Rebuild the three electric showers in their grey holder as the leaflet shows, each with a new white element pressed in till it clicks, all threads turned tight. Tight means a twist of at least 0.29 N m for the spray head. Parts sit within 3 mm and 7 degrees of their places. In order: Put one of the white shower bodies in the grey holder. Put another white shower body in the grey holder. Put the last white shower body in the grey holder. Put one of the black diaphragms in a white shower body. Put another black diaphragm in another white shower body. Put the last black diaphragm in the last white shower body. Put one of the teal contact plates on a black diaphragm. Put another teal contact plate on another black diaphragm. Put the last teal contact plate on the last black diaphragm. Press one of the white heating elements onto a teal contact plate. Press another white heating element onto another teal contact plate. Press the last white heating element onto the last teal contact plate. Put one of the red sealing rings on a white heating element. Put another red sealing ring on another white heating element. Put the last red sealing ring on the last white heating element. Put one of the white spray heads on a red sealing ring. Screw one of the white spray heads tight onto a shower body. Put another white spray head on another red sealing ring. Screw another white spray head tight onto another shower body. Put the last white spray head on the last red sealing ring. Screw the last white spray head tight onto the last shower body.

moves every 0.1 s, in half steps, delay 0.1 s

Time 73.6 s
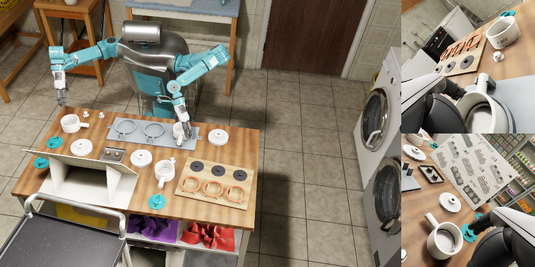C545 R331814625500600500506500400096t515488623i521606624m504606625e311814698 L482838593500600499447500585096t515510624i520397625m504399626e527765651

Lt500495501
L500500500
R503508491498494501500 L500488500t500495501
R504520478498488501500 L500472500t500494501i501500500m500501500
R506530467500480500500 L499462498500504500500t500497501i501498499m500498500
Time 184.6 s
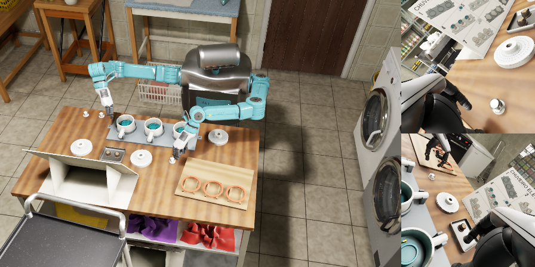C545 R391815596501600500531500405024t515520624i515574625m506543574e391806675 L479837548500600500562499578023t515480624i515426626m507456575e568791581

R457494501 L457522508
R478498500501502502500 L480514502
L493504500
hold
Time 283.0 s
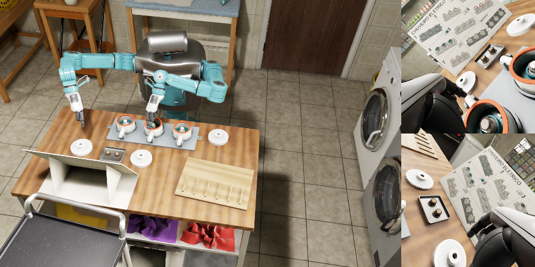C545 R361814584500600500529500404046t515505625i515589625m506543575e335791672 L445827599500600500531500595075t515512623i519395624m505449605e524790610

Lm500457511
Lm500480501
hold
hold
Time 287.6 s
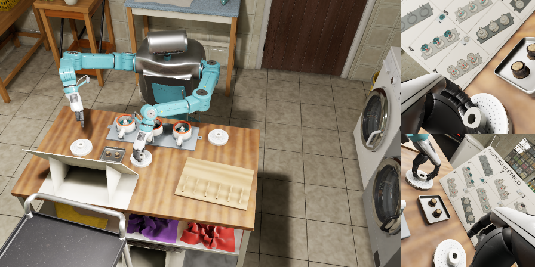C545 R361814584500600500529500404046t515505625i515589625m506543575e335791672 L433843552500600500531500595032t515478625i521430626m504431626e505803609

Lt502475492i500514495m500506497
Lt504463485i499523492m500512495
L500498500i499523492
L500484500t504465485i499526491m501514495
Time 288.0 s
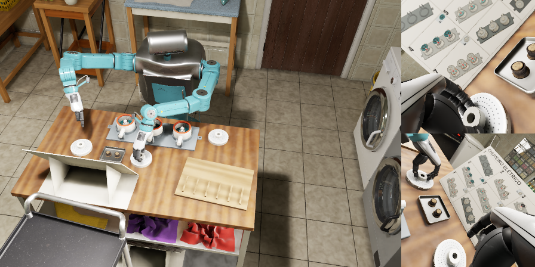C545 R361814584500600500529500404046t515505625i515589625m506543575e335791672 L433843552500600500531500595029t515474624i521430625m504431625e505803609

L501466502500498500500t504465486
L504446512498494501500
L507434527498492501500
L514430551500486500500e522452507
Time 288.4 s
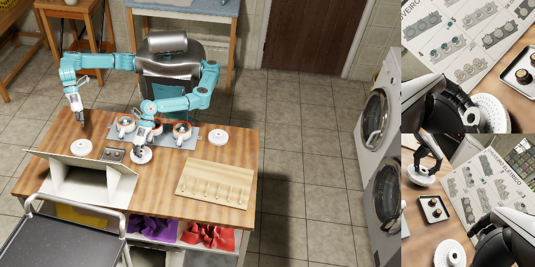C545 R361814584500600500529500404046t515505625i515589625m506543575e335791672 L433833555500600499528501596028t515474624i521430625m504431625e506798609

L520436574502482499500
L524450591502480499500
L526464597502480499500
L528476600502480499500
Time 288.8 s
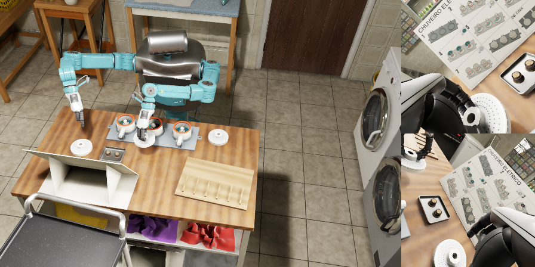C545 R361814584500600500529500404046t515505625i515589625m506543575e335791672 L437823570500600499516501599028t515474624i521430625m504431625e511791610

L527482603502482499500e521466510
L526486597502484499500e519452516
Re500502500 L523492586502486499500e515446521
L518502565502490499500e509454520
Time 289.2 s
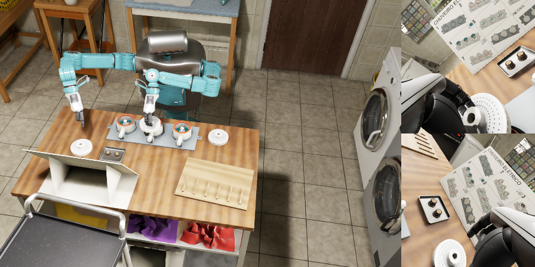C545 R361814584500600500529500404046t515505625i515589625m506543575e335791671 L443819593500600499502501600028t515474624i521431625m504431625e517781614

L511508544502494499500e504474512
L504506524
hold
hold
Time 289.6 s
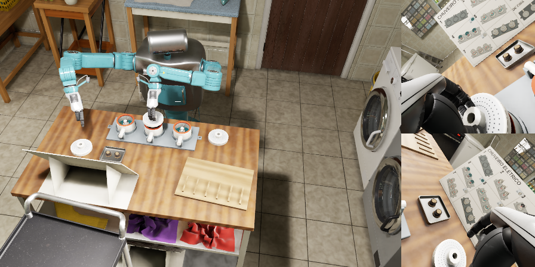C545 R361814584500600500529500404046t515505625i515589625m506543575e335791672 L445820598500600499499501600028t515474624i521431625m504431625e518777615

hold
L499516503
L499532503
L500532500
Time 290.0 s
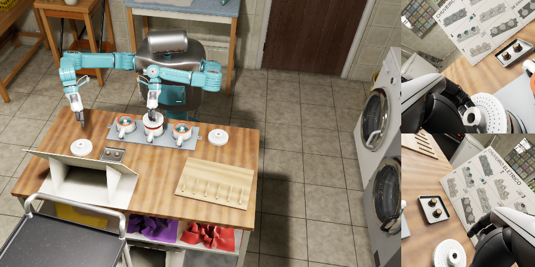C545 R361814584500600500529500404046t515504625i515589625m506543575e335791672 L445823599500600500499500600028t515474624i521431625m504431625e517778615

L500524500501498502500
L500520500
L500520500500500500500
hold
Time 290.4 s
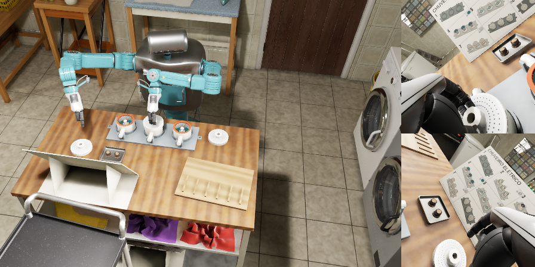C545 R361814584500600500529500404046t515505625i515589625m506543575e335791672 L445828599500600500499500600028t515474624i521431625m504431625e517781613

hold
hold
L500504500502538499500
L500504500502578499500e571526490
L503504501500594500500
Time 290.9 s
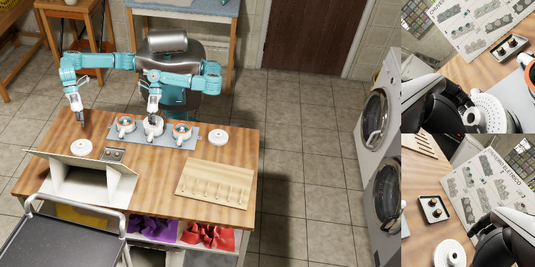C545 R360814584500600500529500404046t515505625i515589625m506543575e335791672 L445828599500600500517500599028t516474624i521431625m504432625e524784612

L503504501500596500500
L503504501500598500500e565544496
L503504501500598500500
L503506501500596500500
